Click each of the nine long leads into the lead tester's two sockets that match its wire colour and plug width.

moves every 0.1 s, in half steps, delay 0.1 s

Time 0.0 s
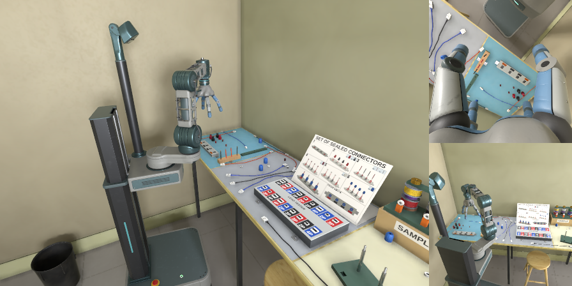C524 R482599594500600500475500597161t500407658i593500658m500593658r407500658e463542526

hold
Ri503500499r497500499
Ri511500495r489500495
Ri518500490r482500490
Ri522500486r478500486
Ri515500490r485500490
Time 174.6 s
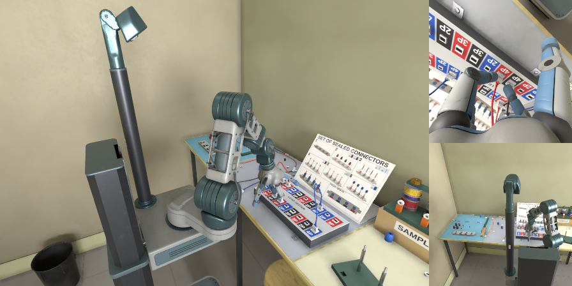C524 R558657460524597508474499597023t500479657i613500647m500521657r392500650e510546412

R424432465490500526500i508500493r489500492
R409438459495500513500i506500495m500501500r491500493
R409440459i504500496r493500494
R422434464500500500500i503500497r495500496
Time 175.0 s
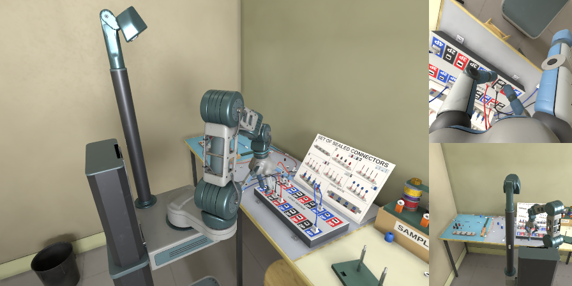C524 R541643452513599504474499597025t500478657i622500640m500522657r380500641e499542397

R442430474
R461430483500500500500r498500498
R480448490e482502469
R493476495r499500499
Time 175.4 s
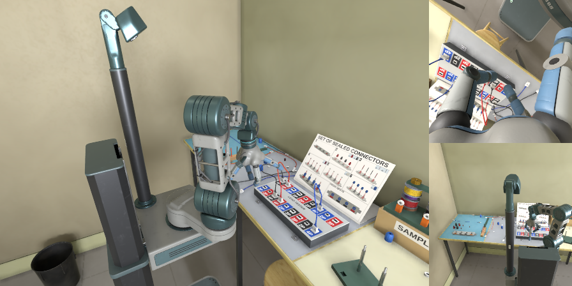C524 R532629448514599505474499597025t500478657i624500638m500522657r377500638e492543384

R498494499
hold
hold
R499492515500496500500
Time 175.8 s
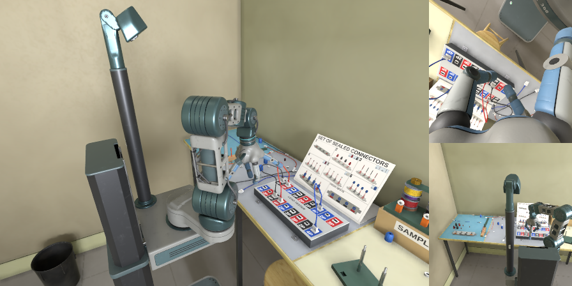C524 R532629448513599504474499597025t500478657i624500638m500522657r376500638e492542384

R499482532499492502500
R496472550499488504500
R494464566498484506500
R493462587497478507500
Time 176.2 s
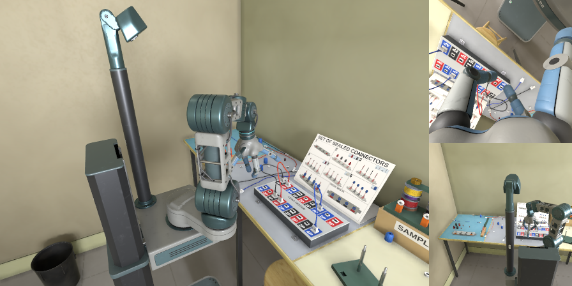C524 R531623457511599505466499594025t500478657i624500638m500522657r376500638e497542390

R492466606497474507500
R491478621497472507500
R488492626496470509500
R490518622496470509500
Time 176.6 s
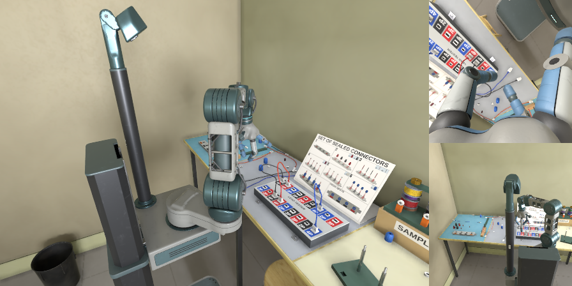C524 R528618482503600503448499585025t500478657i624500638m500522657r376500638e506543412

R492546610497472507500
R494582577499480504500
R496610544499490502500
R497626518502496501500e508530546
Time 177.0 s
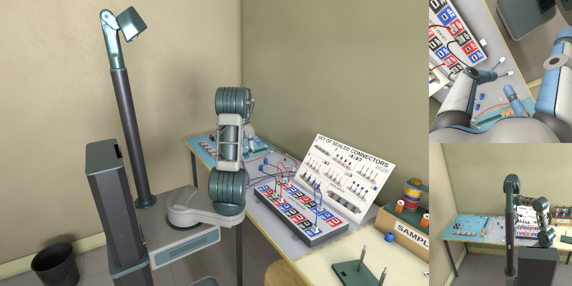C524 R527633499499600500435500576025t500478657i624500638m500522657r376500638e511547432

R499628508502498501500
R499620502
R501606503
R502588501503500499500
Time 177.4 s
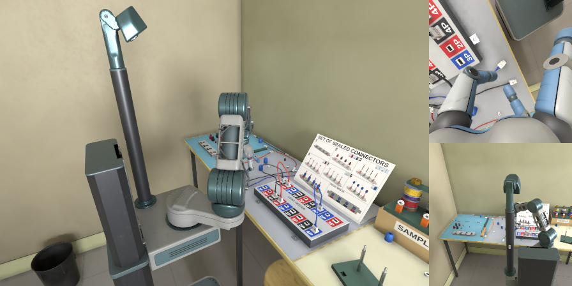C524 R527658501498600500435499576025t500478657i624500638m500522657r376500638e514554442

R500568500
R500546500
R500528500
R500514500
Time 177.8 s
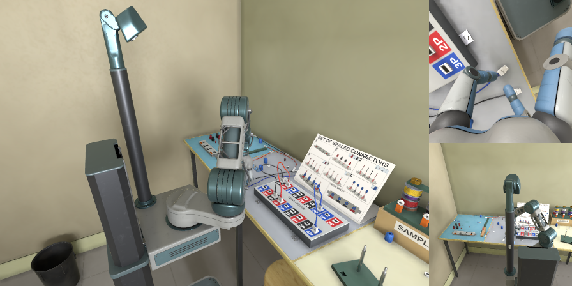C524 R527669501499600501434499576025t500478657i624500638m500522657r376500638e515558447

hold
R500500500500498500500
hold
hold
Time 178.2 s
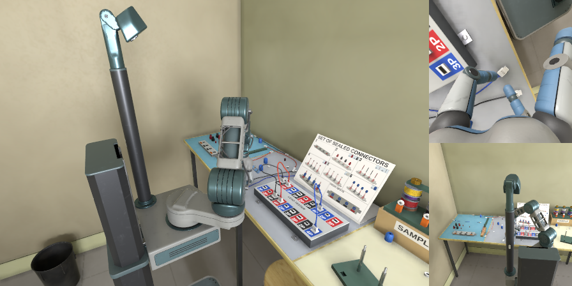C524 R527670501499600501434499575025t500478657i624500638m500522657r376500638e515558447

R500508500
R500518500
R500526500
R500530500499498497500
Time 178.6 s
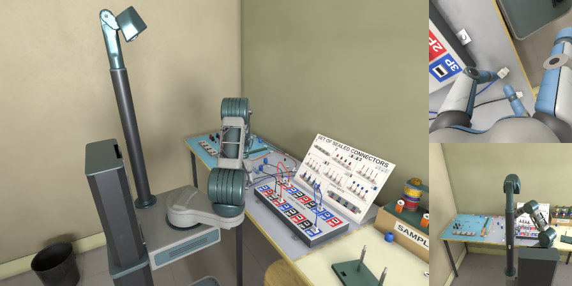C524 R527673501499600501434499575025t500478657i624500638m500522657r376500638e515560449

R499530497
R498526499e498516506
R501518498
R502512501
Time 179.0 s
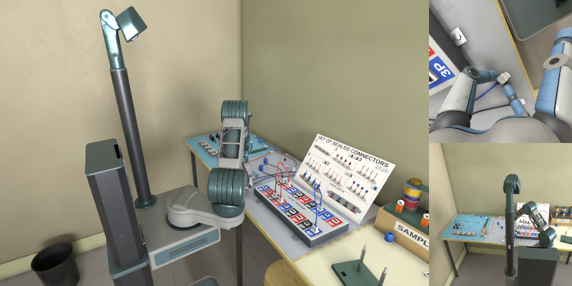C524 R527679501500600500433500574025t500478657i624500638m500522657r376500638e515563451

hold
hold
Rt500504501m500497501
hold
Rt500504500m500496500
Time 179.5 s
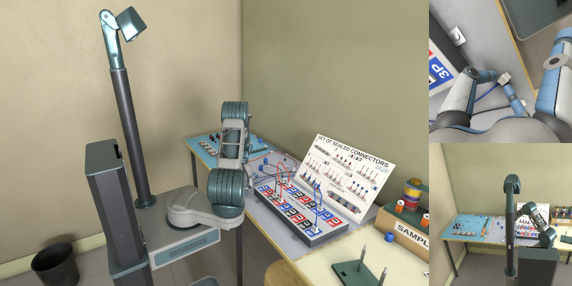C524 R527679501500600500433500574022t500480657i624500638m500521657r376500638e515563451

Rt500505500m500495500
Rt500505500m500495500
Rt500505500m500495500
Rt500502498m500497498r501500501
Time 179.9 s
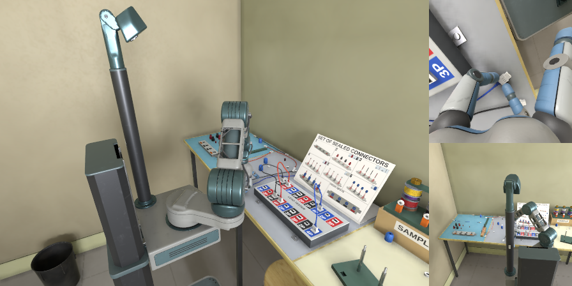C524 R527679501500600500433500574014t500484658i624500638m500517658r376500638e515563451

Rt500504497i498500502m500492496r502500502
Rt500507495i494500505m500488493r505500504
Ri493500506r507500506
Ri493500506r507500505
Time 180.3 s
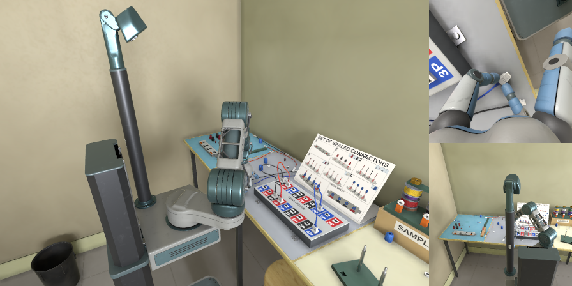C524 R527679502500600500433500574012t500485657i620500641m500516657r379500640e515563452

Rt500507497i493500505r507500505
Ri493500505r507500505
Ri493500505r507500505
Ri493500505r507500504
